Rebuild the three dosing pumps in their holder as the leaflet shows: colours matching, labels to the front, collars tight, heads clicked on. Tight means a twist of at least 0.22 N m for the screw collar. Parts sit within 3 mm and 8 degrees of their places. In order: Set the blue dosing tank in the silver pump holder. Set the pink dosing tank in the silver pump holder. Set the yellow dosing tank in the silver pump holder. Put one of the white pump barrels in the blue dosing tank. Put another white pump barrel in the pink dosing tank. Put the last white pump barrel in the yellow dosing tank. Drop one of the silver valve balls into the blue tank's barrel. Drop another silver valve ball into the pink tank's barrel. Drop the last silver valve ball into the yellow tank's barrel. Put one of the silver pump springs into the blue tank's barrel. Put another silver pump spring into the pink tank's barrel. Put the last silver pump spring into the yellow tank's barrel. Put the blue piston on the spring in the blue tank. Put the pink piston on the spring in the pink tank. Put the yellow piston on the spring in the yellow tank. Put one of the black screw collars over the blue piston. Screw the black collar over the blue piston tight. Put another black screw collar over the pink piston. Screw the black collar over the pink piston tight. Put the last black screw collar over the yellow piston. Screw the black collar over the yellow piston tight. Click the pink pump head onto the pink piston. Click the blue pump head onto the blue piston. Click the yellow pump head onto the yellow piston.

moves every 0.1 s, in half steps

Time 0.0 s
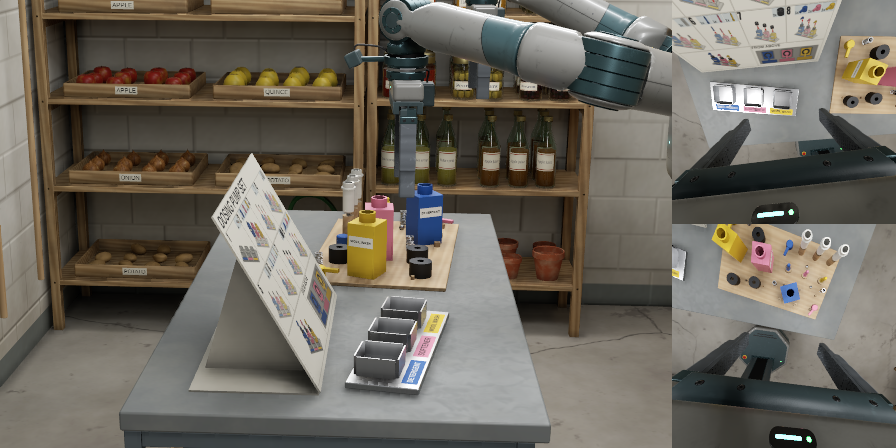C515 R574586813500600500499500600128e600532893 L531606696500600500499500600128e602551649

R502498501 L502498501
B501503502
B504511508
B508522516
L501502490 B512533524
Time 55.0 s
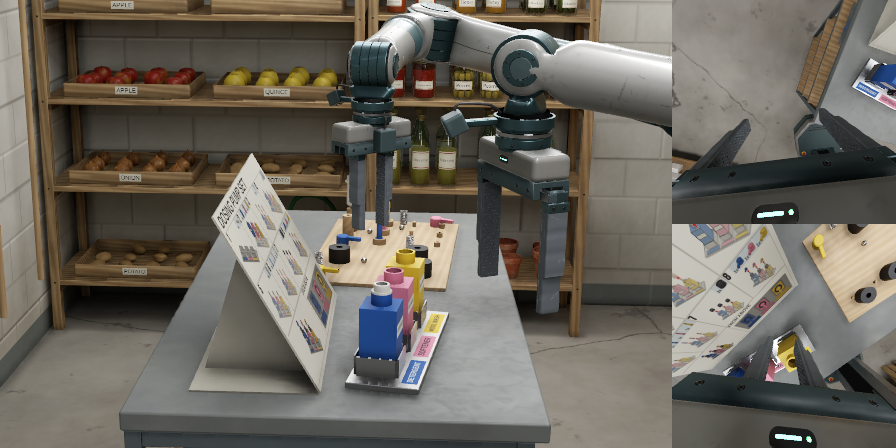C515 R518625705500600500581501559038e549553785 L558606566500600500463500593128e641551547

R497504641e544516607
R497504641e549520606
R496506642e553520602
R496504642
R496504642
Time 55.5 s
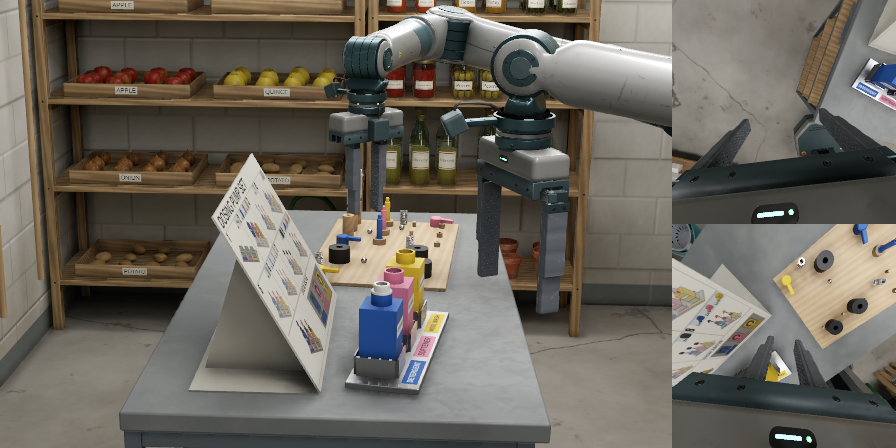C515 R516626735500600500581500559038e560556809 L558606566500600500463500593128e641551547

R496504642
R497504641
R497504641
R497504641
R497504641
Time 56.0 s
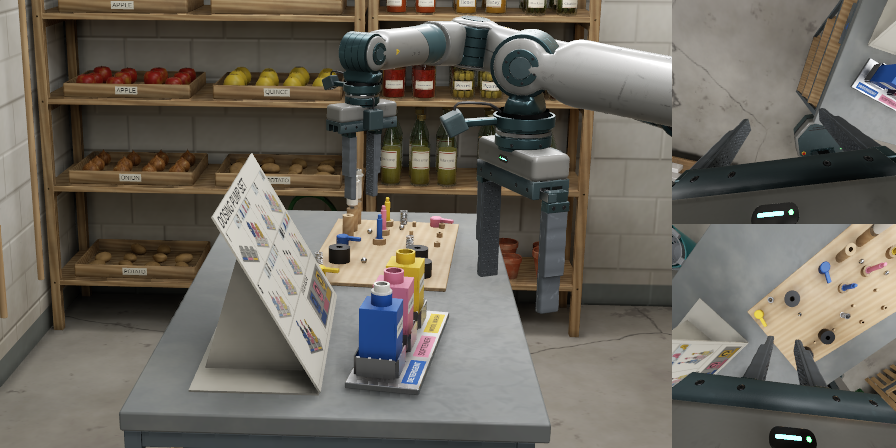C515 R515627765500600500581500559038e574563827 L558606566500600500463500593128e641551548

R497504641e557522553
R496504642e558516549
R497504641
R496502640
R496502640
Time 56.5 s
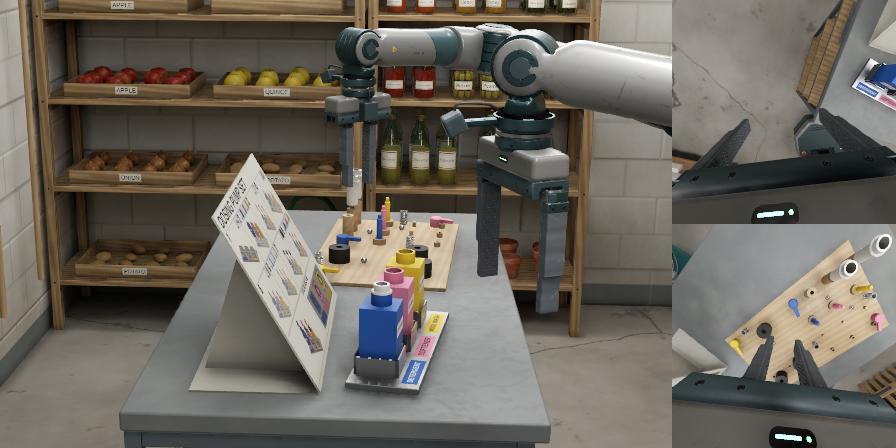C515 R513629794500600500581500559038e587568838 L558606566500600500463500593128e641551548

R496502640
R497504641
R498504636
R497502628
R497502607
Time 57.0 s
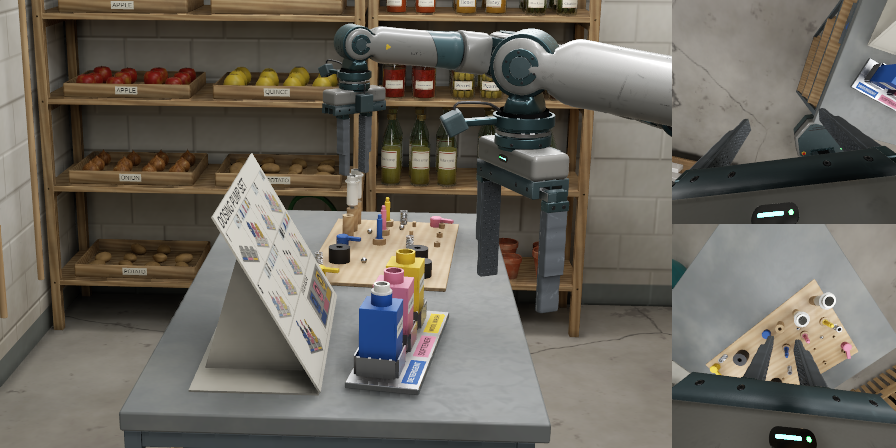C515 R511630824500600499581500559038e594571843 L558606566500600500463500593128e641551548

R499500580
R499500548
hold
R502496507
hold
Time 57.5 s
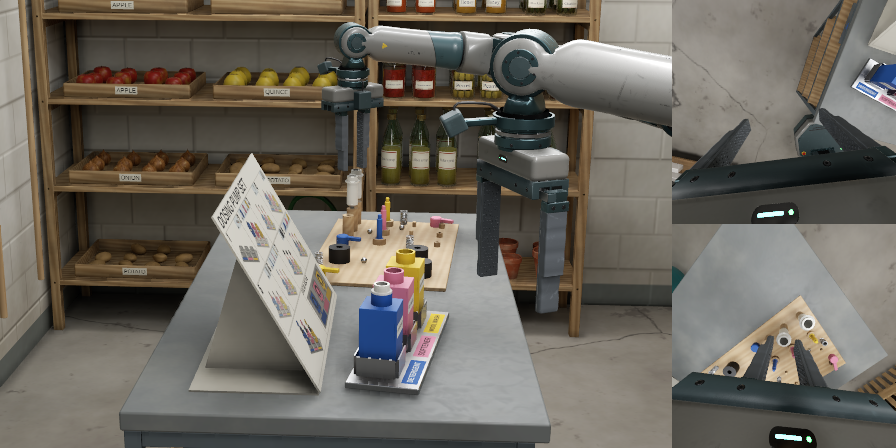C515 R511630835500600500581500559038e595572844 L558606566500600500463500593128e641551548

hold
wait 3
R504496495
R505494494
hold
R503496497
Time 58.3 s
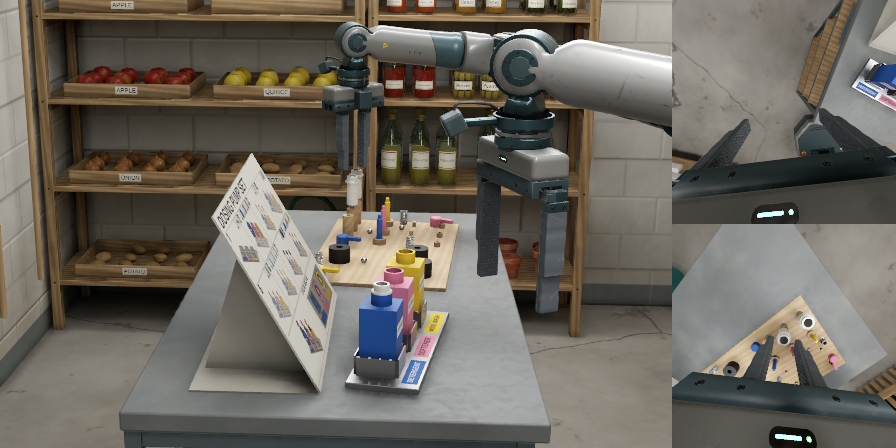C515 R511630834500600500581500559038e596572844 L558606566500600500463500593128e641551548

hold
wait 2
R503504500
R503514500
R503522500
R503524500
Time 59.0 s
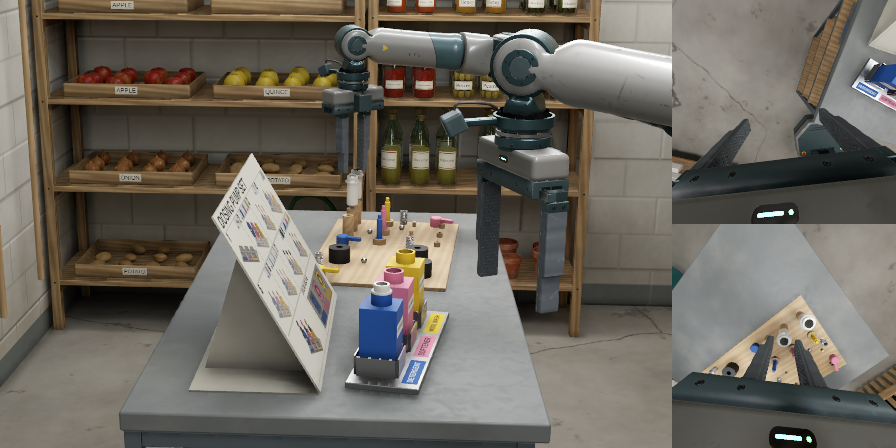C515 R511632834500600500581500559038e596572844 L558606566500600500463500593128e641551548

R503522500
R504518498
R504512498
hold
hold
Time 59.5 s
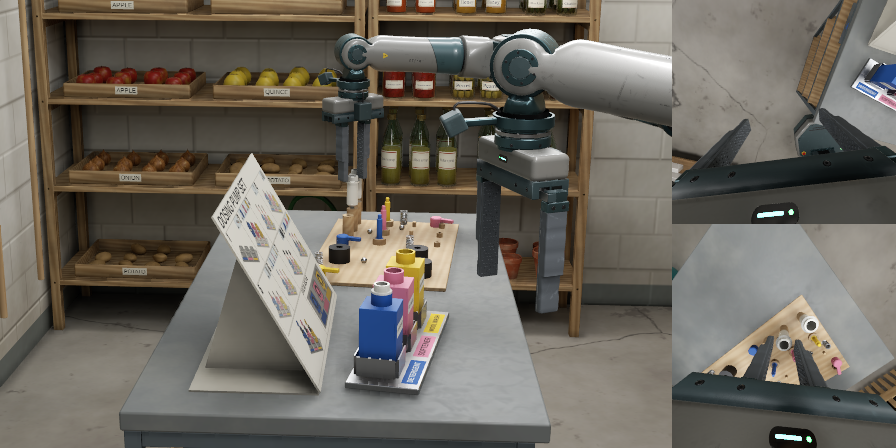C515 R511636834500600500581500559038e596573844 L558606566500600500463500593128e641551548

hold
R501496498500500500462
hold
hold
hold
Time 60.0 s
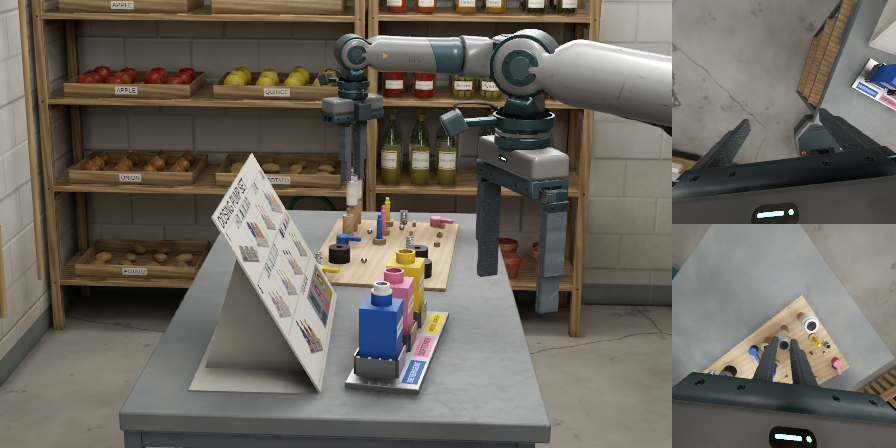C515 R511636834500600500581500559022e596573844 L558606566500600500463500593128e641551548

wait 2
R504478498
R504454498
R504414498
R502390491
R506394455
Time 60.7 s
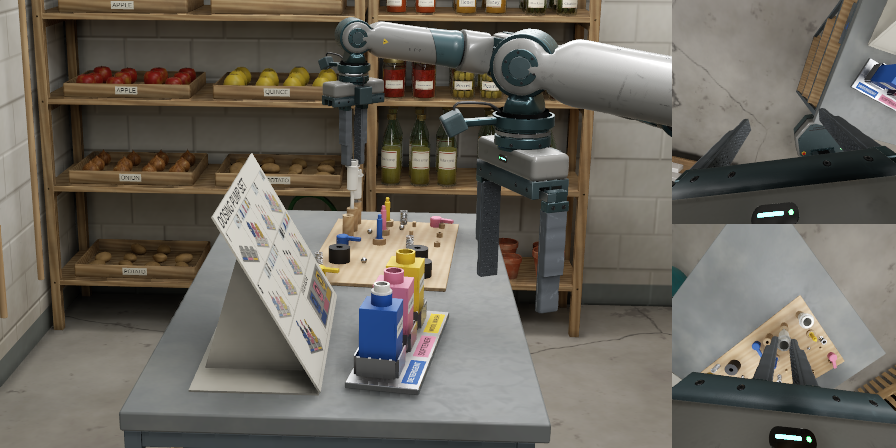C515 R511628834500600500581500559022e595571844 L558606566500600500463500593128e641551548

R509420411e477474484
R513448378e473474483
R515466364
R517474358
R517478358
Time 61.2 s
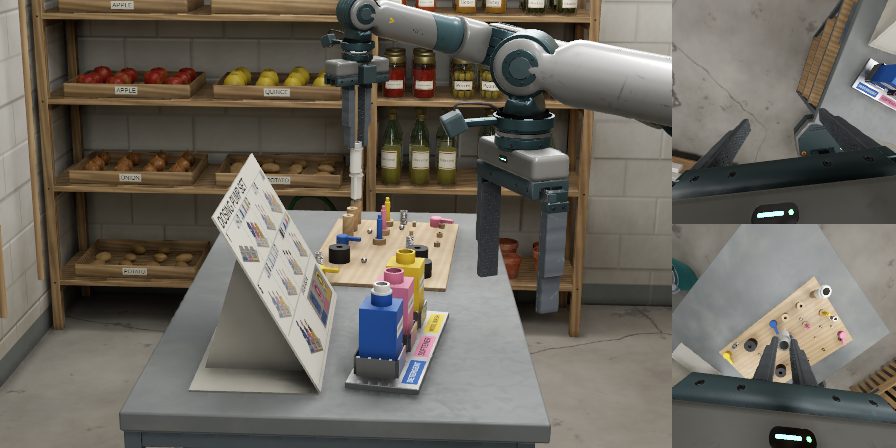C515 R513614814499600501581500559022e591567840 L558606566500600500463500593128e641551548

R518480356
R517480355
R517480355e448464456
R517478355
R515478357
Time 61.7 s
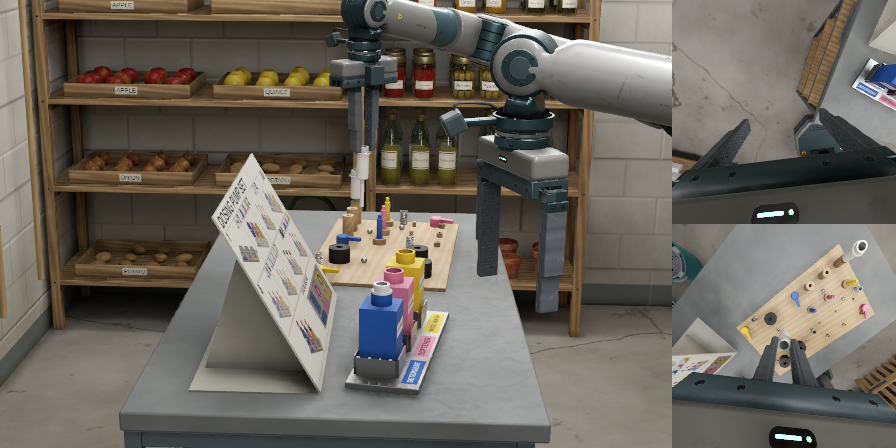C515 R516609782500600501581500559022e581561833 L558606566500600500463500593128e641551548

R515478357
R515480357
R515480357e438462427
R517478355e437458419
R517478358e438458412
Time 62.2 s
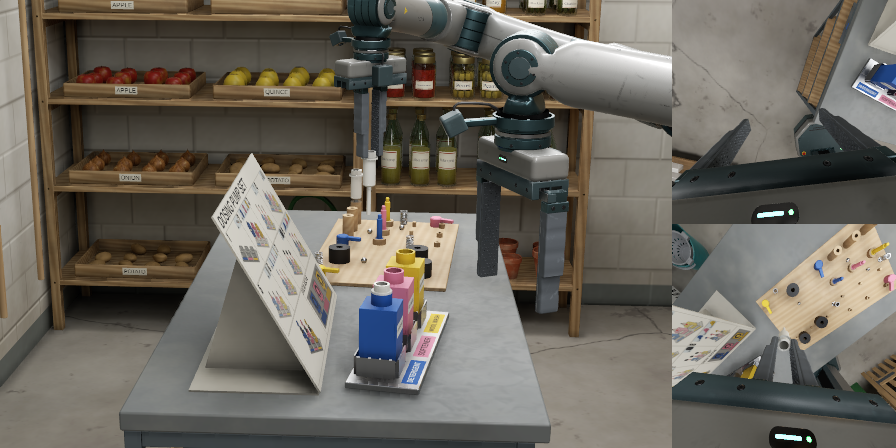C515 R519605752500600501581499559022e568553819 L558606566500600500463500593128e641551548

R515478357e439460405
R515480357e443460400
R515480357
R516478359
R516478359
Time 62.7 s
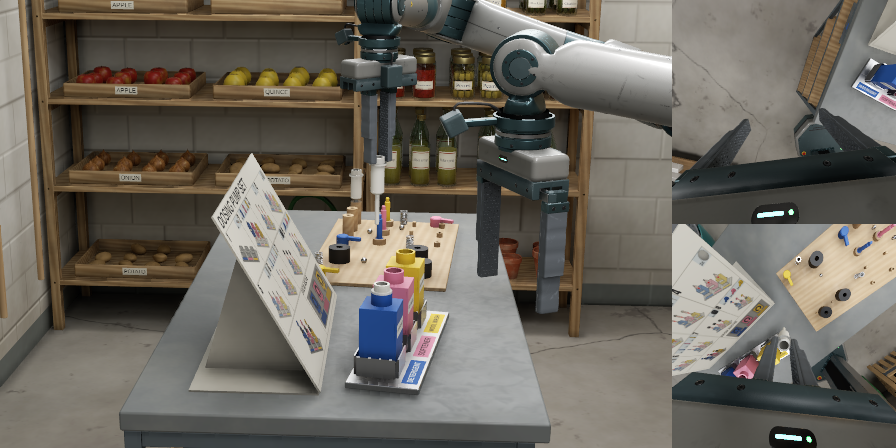C515 R522601721500600501581499559022e557544798 L558606566500600500463500593128e641551548

R516478359
R515480357e463472376
R514480358e469472372
R514482358e476474370
R516484362e480482368
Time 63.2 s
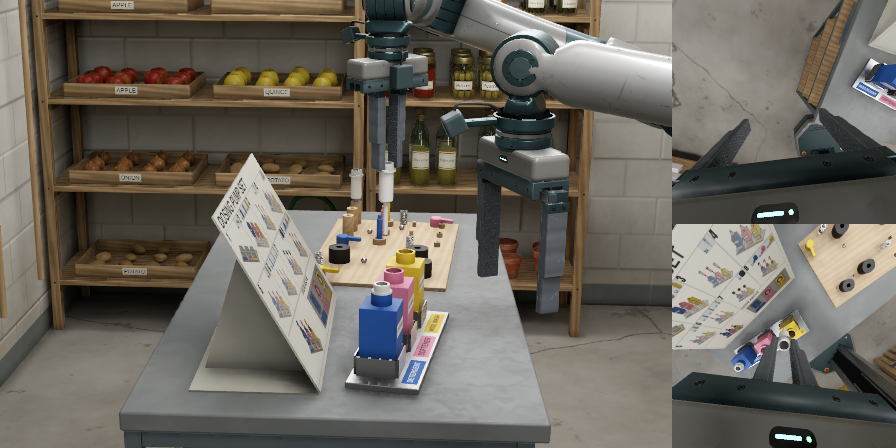C515 R524598694500600501581499559022e549538772 L558606566500600500463500593128e641551548

R515498369e484492375
R514512384e489502389
R510526417
R507530454
R503522484
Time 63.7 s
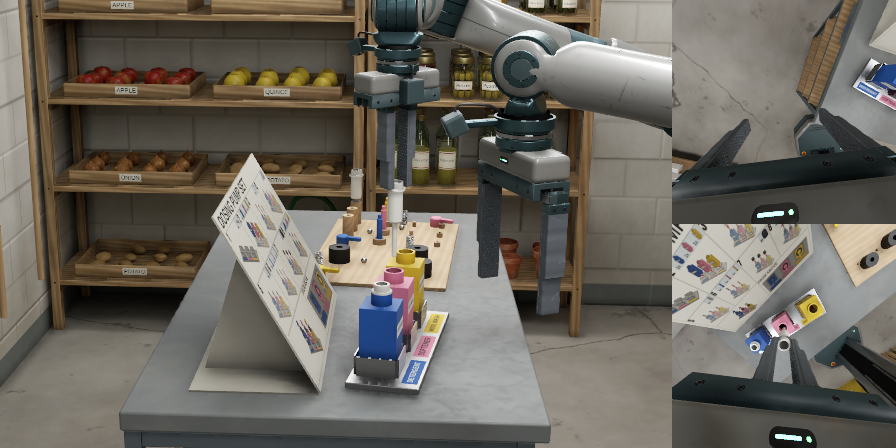C515 R527600669500600501581499559022e547538752 L558606566500600500463500593128e641551548

R501510498
hold
hold
hold
hold
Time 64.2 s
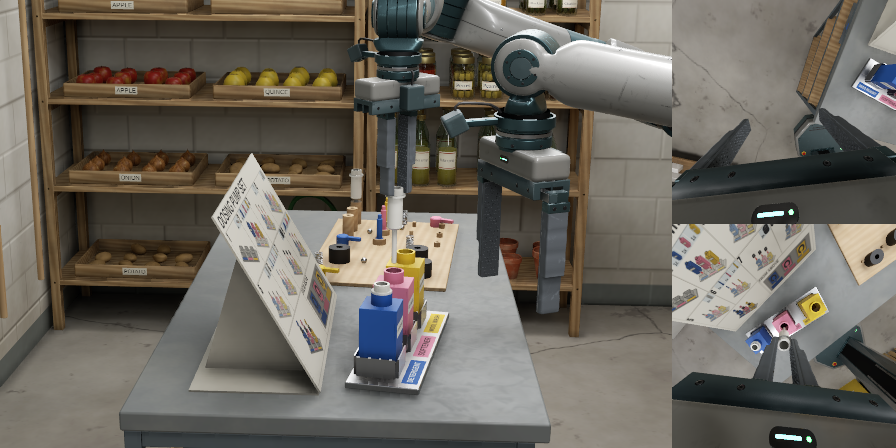C515 R527602669500600500581500559022e547538751 L558606566500600500463500593128e641551547

hold
R502500504
R502500507
hold
hold
hold
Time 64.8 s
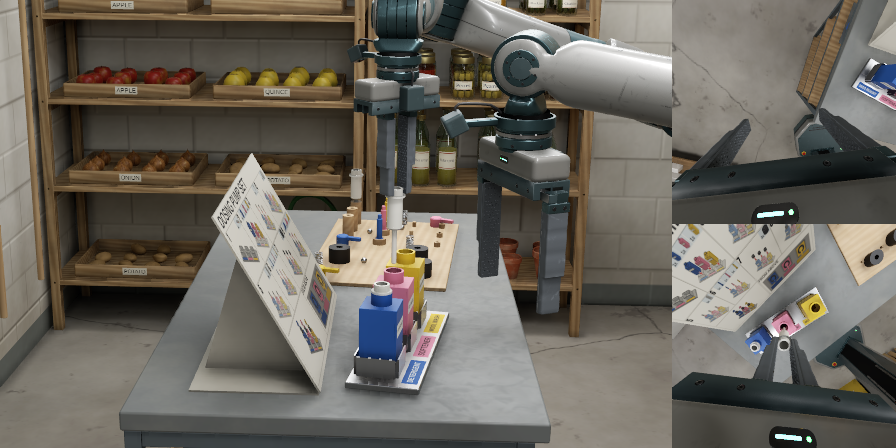C515 R527602669500600500581500559022e547539752 L558606566500600500463500593128e641551547

hold
R503510503
R503524503
R503548503
R502566501
R502572501
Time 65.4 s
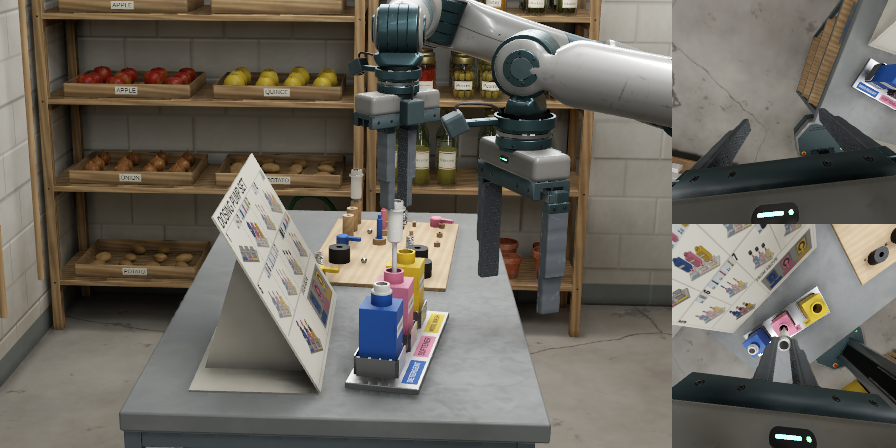C515 R527609669500600501581500559022e546542752 L558606566500600500463500593128e641551547

R502566501
R502554501
R503546503
R503544503
R502548504e494522498
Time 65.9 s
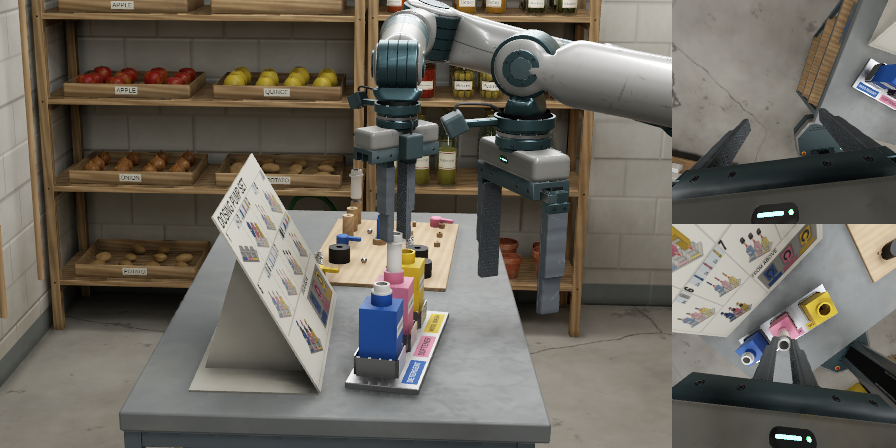C515 R527621669500600500581500559022e544549753 L558606566500600500463500593128e641551547

R502552504
R502550501
R502540501
R502530501
hold
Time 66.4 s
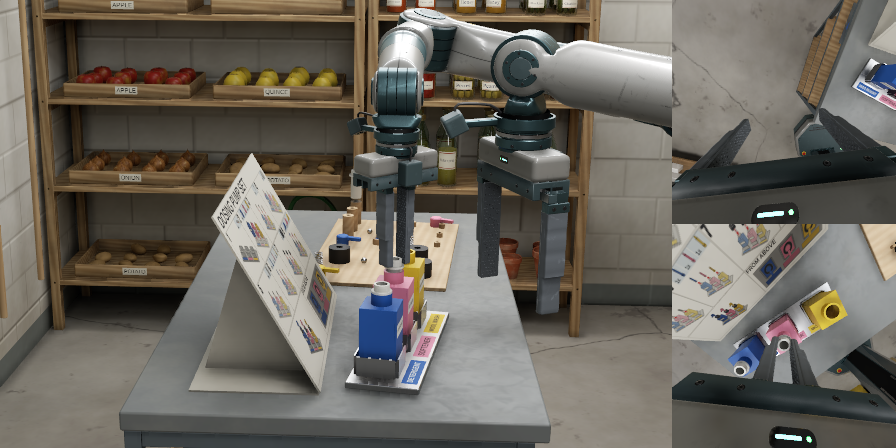C515 R527630669500600500581500559022e543553752 L558606566500600500463500593128e641551547

hold
R502500501
hold
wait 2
R502498501500500500516
hold
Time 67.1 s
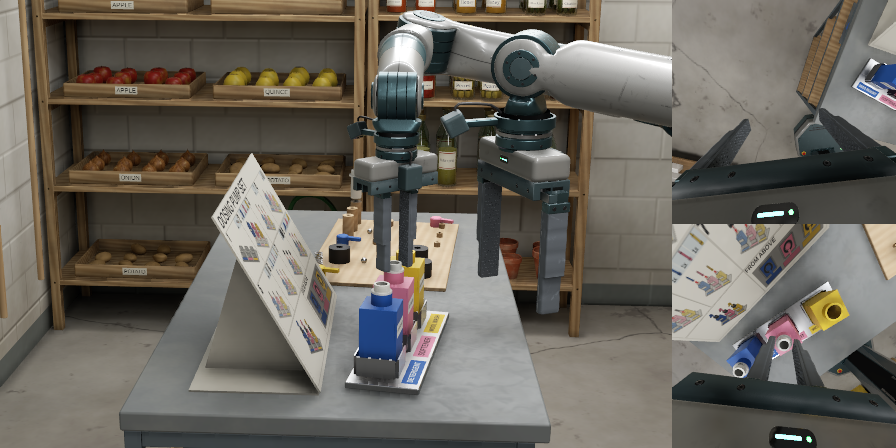C515 R527632669500600500581500559038e543554752 L558606566500600500463500593128e641551547

hold
hold
R502494504
R502478504
R501460511
R498450546
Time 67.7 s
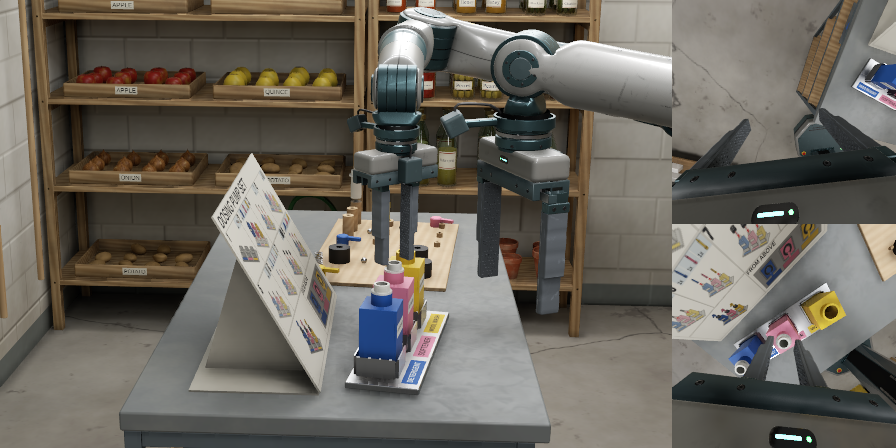C515 R527628670500600500581500559038e543552753 L558606566500600500463500593128e641551547

R496452586
R495468621
R494484638e520502623
R492498644e526508625
R492502644e531512625
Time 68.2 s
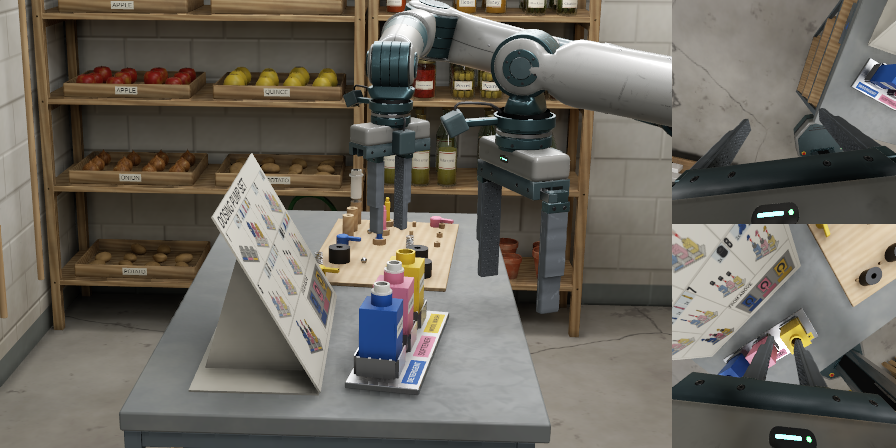C515 R525623695500600500581500559038e546550775 L558606566500600500463500593128e641551547

R493504643e537516622
R493504643e542518618
R493506643e546522611
R493504643e551524608
R493504643e555526603
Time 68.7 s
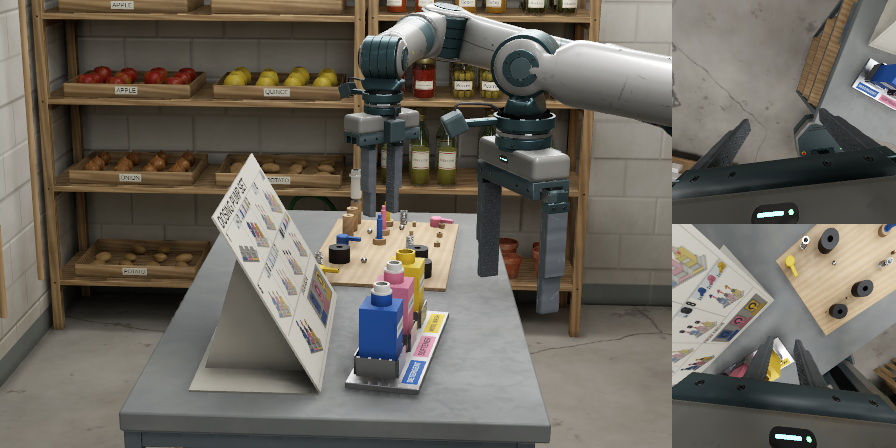C515 R523624725500600500581500559038e556554801 L558606566500600500463500593128e641551547

R491504641e560524600
R493504643
R493506643
R494504641
R493504640
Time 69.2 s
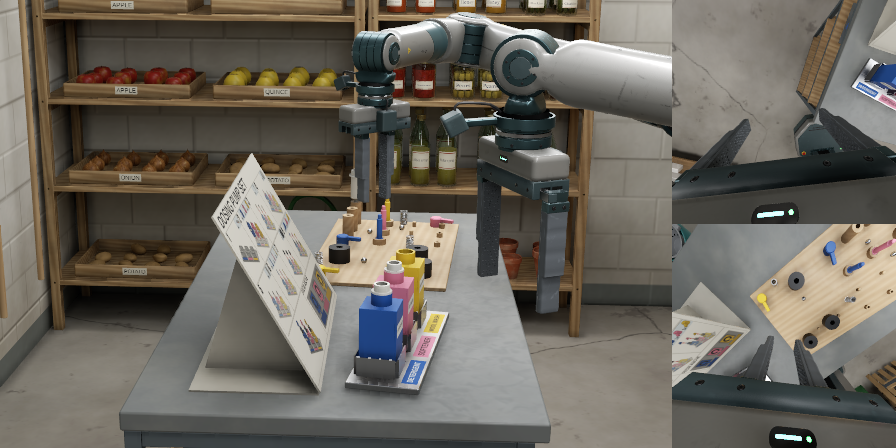C515 R520626755500600500581500559038e570560822 L558606566500600500463500593128e641551548

R491504641
R491504641
R494504641
R494504641
R494504641
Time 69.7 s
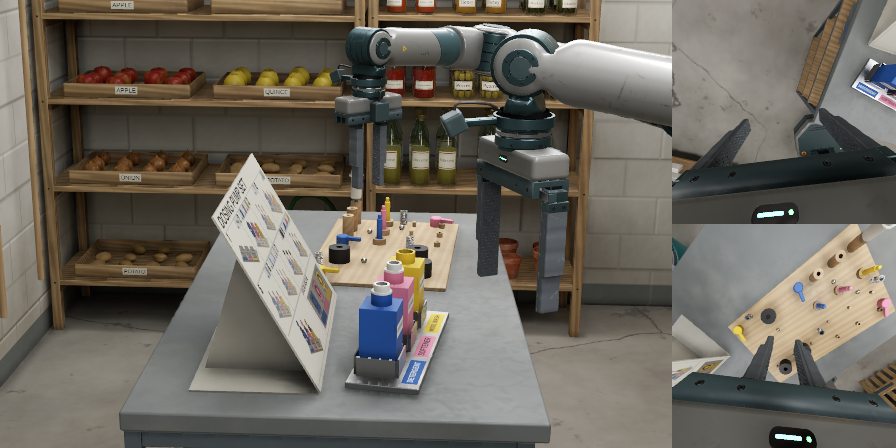C515 R518627785500600500581500559038e584567836 L558606566500600500463500593128e641551548

R494504641
R493504643
R491504641
R493504640
R493504640
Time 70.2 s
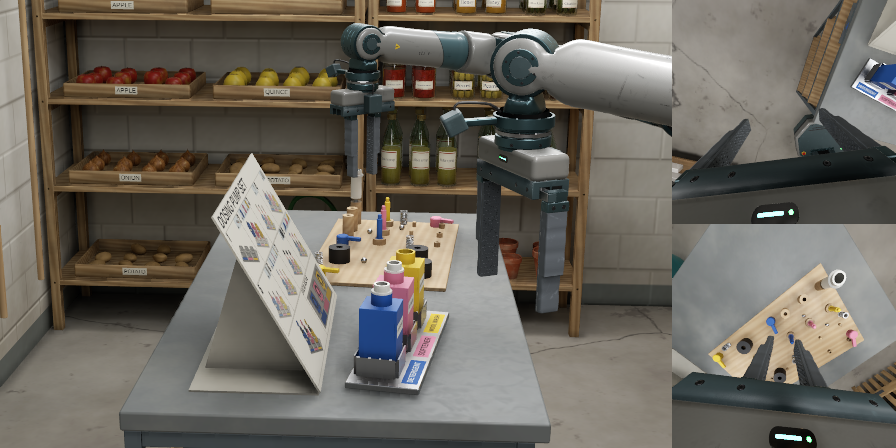C515 R516628812500600499581500559038e594572843 L558606566500600500463500593128e641551548

R493504640
R493502640
R494502633
R494502620
R496502593
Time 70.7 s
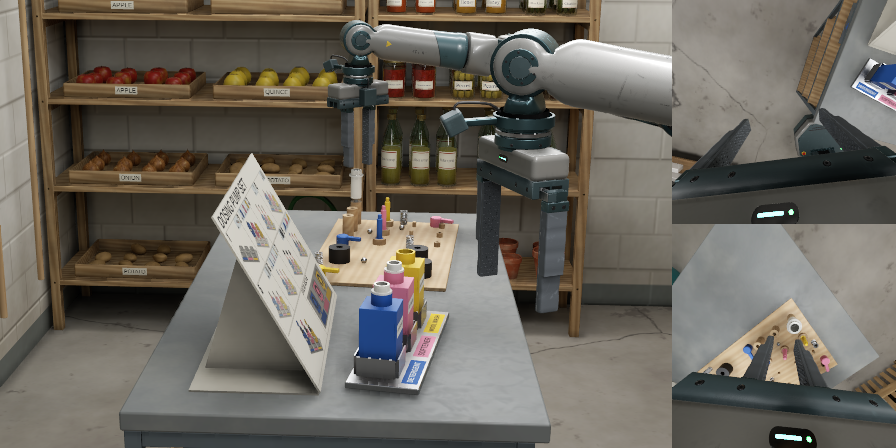C515 R514630843501600499581500559038e598573845 L558606566500600500463500593128e641551548

R497500563
R499498533502500501500
hold
hold
hold
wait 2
